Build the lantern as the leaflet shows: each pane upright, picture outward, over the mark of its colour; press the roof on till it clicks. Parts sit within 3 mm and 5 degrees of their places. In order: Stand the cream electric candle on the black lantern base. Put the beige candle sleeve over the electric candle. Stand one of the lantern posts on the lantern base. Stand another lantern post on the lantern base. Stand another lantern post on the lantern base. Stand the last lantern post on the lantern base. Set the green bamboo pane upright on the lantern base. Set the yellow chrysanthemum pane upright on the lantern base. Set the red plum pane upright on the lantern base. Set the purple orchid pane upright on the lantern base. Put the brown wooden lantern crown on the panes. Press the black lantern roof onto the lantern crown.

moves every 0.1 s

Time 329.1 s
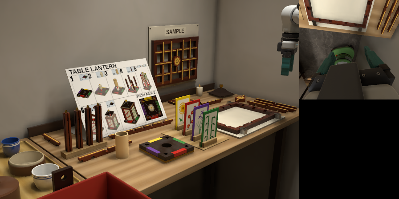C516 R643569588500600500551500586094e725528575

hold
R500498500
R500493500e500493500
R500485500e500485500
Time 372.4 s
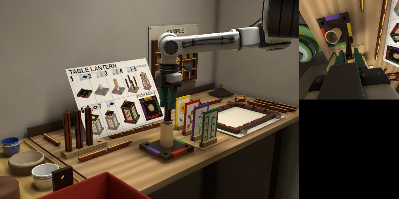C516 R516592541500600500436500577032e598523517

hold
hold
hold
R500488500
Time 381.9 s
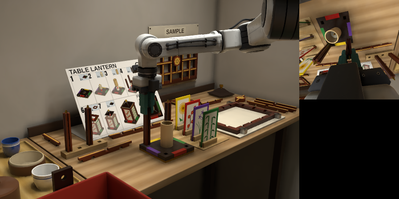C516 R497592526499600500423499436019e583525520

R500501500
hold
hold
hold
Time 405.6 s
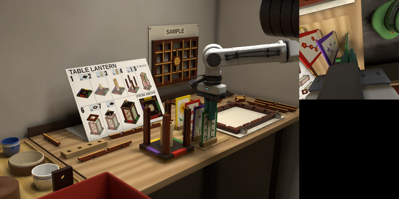C516 R555601537500600500566500425007e630529499

hold
hold
hold
R500487500
R500473500
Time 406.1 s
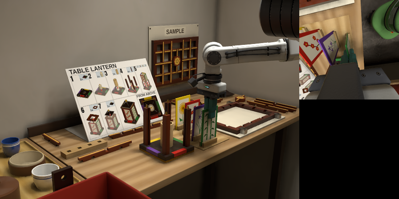C516 R555598537500600500566500425007e631528499

R500462500
R500456500
R499453499500498499500e502470506
R497452499500495500500e499469507
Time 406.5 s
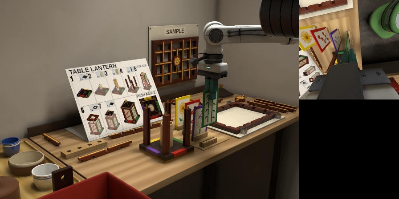C516 R554582537500600500567500426007e632518500

R492451499500490500500e496469508
R488450498499484500500e493470509
R481452496499473500500
R475457495500463500500
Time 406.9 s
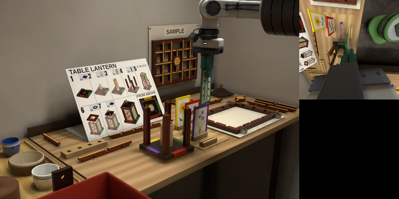C516 R548559536500600500587500451007e629505504

R470468495500457500500
R469479495500455500500e474487516
R468490494500454500500e474493515
R468498494500454500500e474498514
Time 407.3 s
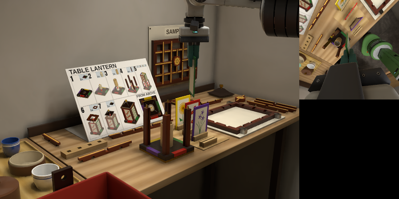C516 R537551534500600500600500506007e619500511

R469505494500456500500
R472510495500460500500
R480514496500470500500
R489516498500482500500
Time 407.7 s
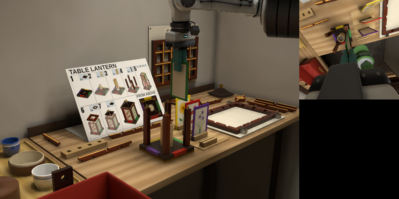C516 R525556532500600500579500561007e609503516

R495510499500492500500
R498503499
hold
R501500500
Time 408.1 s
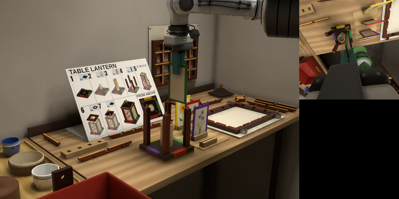C516 R524558532500600500577500564007e608505516

hold
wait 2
R501501500
R501503500
R501505500
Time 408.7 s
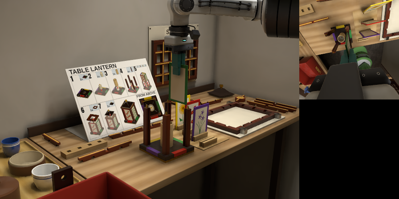C516 R524558532500600500577500564007e608505516

R501505500
R501504500
R500504500
R500504500
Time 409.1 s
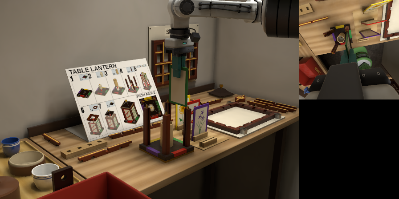C516 R524561532500600500577500564007e609507516

R500504500
R500505500
R500505500
hold
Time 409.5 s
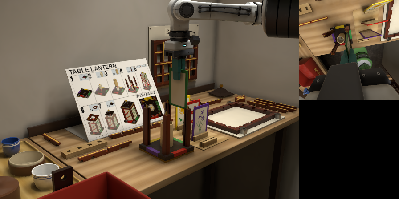C516 R524563532500600500577500564007e608508516

hold
hold
R500510500e502504499
R500522499e500511499
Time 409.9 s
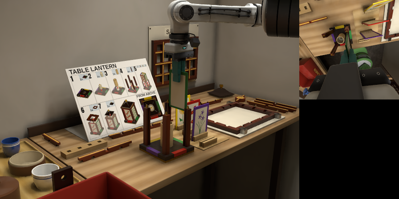C516 R524566532500600500577500564007e609509516

R500531500e501518498
R500535500e500519498
R501536500
R500536500
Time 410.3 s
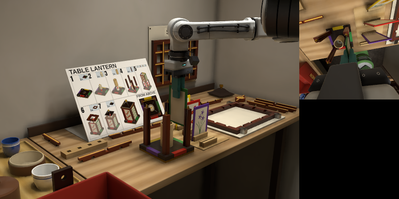C516 R524579532500600500577500564007e608516515

R500535500
R500534499
R500526500
R500518500
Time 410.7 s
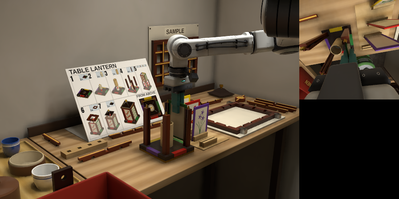C516 R524593532500600500577500564007e608525513

R500512500
R501508500
R500503500
R500501500
hold
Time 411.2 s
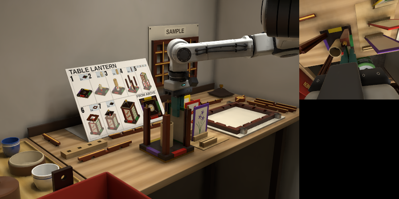C516 R524596532500600500577500564007e607527513

hold
R500500500
hold
hold
hold
R500500500500500500517
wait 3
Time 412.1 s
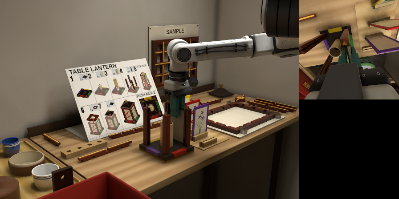C516 R524596532500600500577500564018e607527513

hold
hold
hold
hold
R500488500
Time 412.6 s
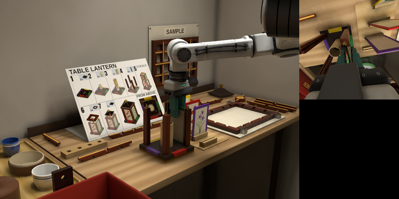C516 R524596532500600500577500564024e607527513

R500475500
R501464500500501500500
R501460502500503500500
R503463515500514500500e501479504
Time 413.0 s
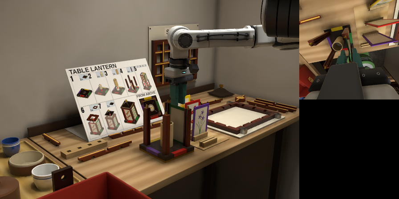C516 R525583532500600500578500563024e608521514

R506471530500527500500e498483504
R508483541500537500500e496492503
R509494546500542500503e495499502
R510501548500544500500e491502503
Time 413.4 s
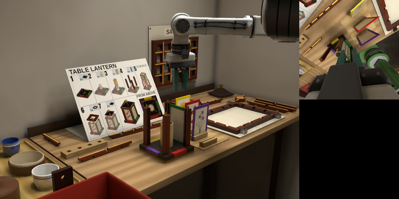C516 R528575548500600500598500519024e607516515

R510505549500544500500e489504503
R510507549500544500500e486504504
R510509548501544500500e484505504
R509512545501541500500e480506505
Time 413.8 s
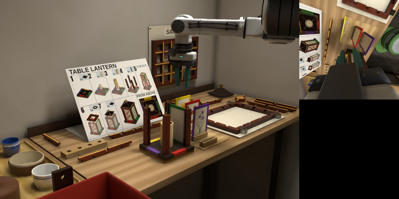C516 R532578568500600499589500455027e601518517

R508515540501537500500e480507504
R505518528501525500500e484508502
R503518514501512500500
R501513505501504500500
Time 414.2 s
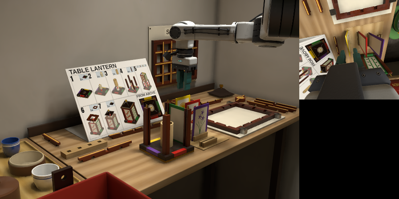C516 R535584580500600499566500425027e594521519

hold
hold
hold
R501510499500499500500
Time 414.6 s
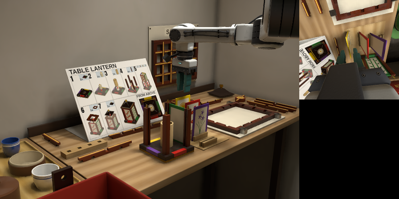C516 R535586581500600500566500425027e594522518

R501521498500498500500
R501527498
R500526500
R500524500
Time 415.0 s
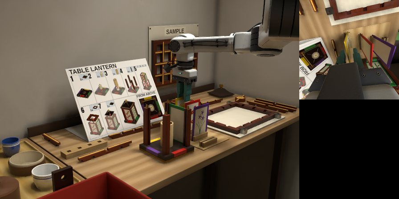C516 R535597580500600500567500426027e593528517

R500520500e497507499
R501512500
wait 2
R500500500500500500474
hold
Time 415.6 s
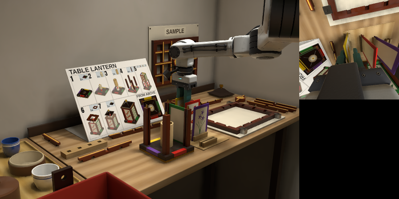C516 R535601580500600500567500426027e592530517

hold
hold
hold
hold
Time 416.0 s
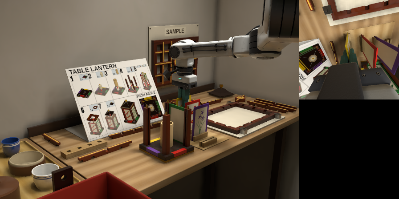C516 R535601580500600500567500426008e592530517

hold
hold
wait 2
R500487500
R499473499500499500500
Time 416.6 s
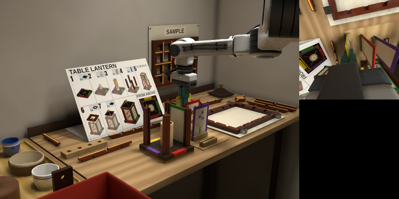C516 R535598580500600500567500426007e592529517

R497461498500494500500
R493456495500488500500e505475505
R487452491500477500500e502471506
R482452487500467500500e500472505
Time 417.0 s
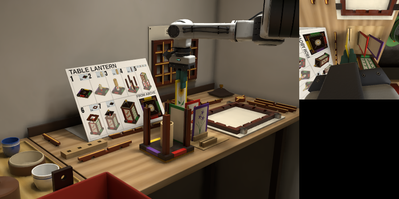C516 R531579578500600500583500445007e594519519

R478457483500460500500e496476505
R477462481500456500500e495478504
R478468480500455499500e494480503
R480472480499455499500e494482502
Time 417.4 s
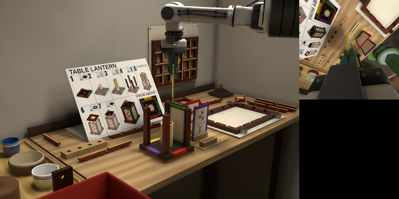C516 R523566571500600501600500497007e593510521

R481476479499455500500e494487502
R483479478500454500500e497489501
R485483477500454500500e497491501
R486485476500455500500e497492501
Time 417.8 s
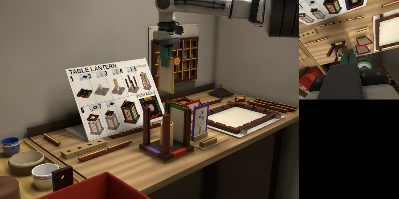C516 R515557562500600501580500560007e591505521

R487488475499455500500e497492501
R488491474499454499500
R490492474500454500500
R491495473500455500500e500499501
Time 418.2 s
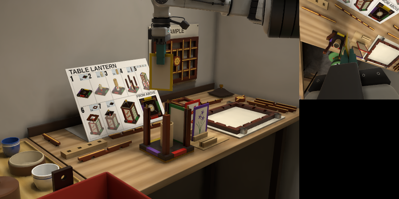C516 R509552549500600500518500598007e590503521

R493499472500455500500e501498500
R494502471500455500500
R496506472500457500500
R497509474500460500500
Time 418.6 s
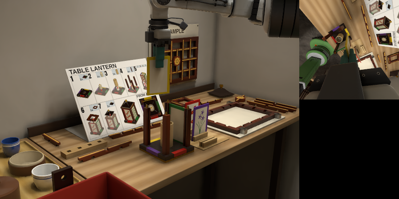C516 R507554538500600501455499590007e591504521

R498512481500471500500
R499512488499483500500e500504500
R500508495499492500500e499502500
hold
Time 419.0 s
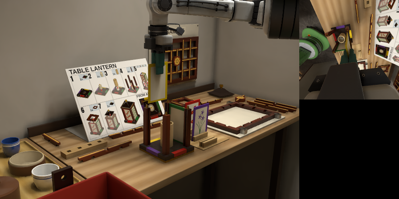C516 R507558533500600500436500577007e591506521

hold
hold
hold
R501500500
R501502500
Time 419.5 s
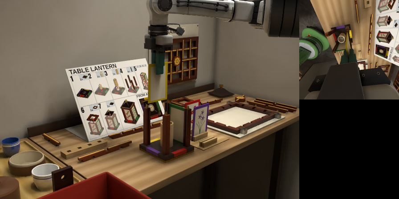C516 R507558533500600500436500577007e592507521

R501504501
R500505501
R500505500
R500505500
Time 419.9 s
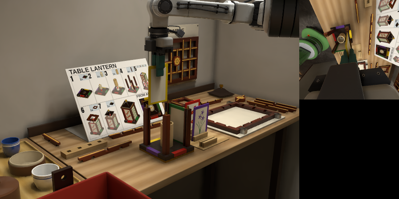C516 R507560534500600500436500577007e592508521

R501505500
R501504500
R500504500501500500500
R500505500
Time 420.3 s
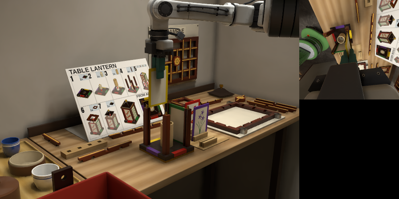C516 R507562534500600500436500577007e592509521

hold
R500501500
hold
hold
R500510499
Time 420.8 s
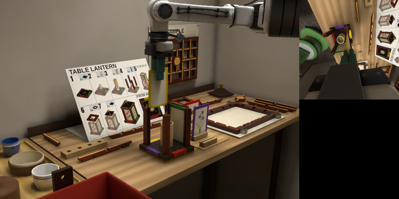C516 R507563534500600501436499577007e592510521

R500522500
R500531500e501516498
R500534500e499516498
R501537500
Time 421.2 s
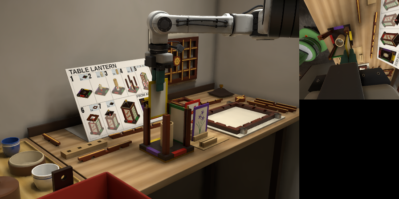C516 R507573534500600500436500577007e592516520

R501537500
R500536500
R500533500
R500526499
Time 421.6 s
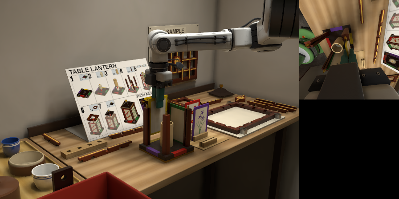C516 R507590534500600500436500577007e591525518

R501518500
R500511500
R500508500
hold
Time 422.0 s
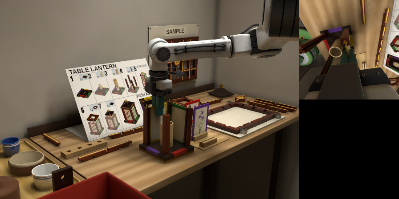C516 R507596534500600500436499577007e591529517

hold
hold
R501501500500500499517
hold
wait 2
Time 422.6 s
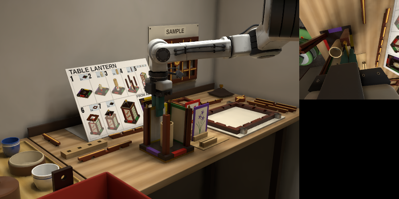C516 R507597534500600500436500577010e591529517

hold
hold
R500499500
hold
hold
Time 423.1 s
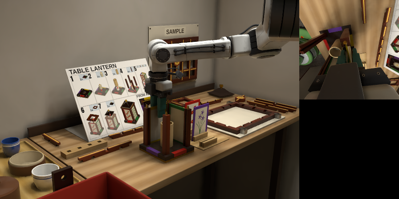C516 R507597534500600500436500577024e591529517

hold
R500487500e501490503
R500473500e501481505
R501461500
